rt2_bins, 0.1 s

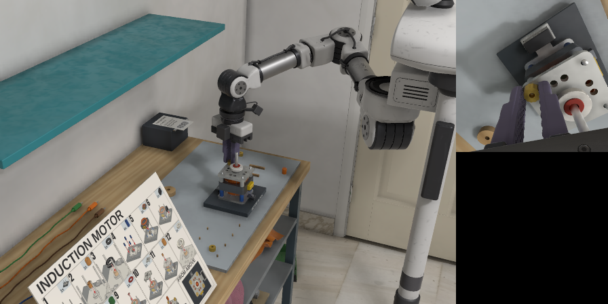R 649 -20 937, 0 1 -100, -94 34 0, 16. Base. Camera 102 1380 1733, 33 -83 -46, -93 -38 2

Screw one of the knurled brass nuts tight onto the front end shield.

0 128 128 128 128 128 127 234 128 128 128
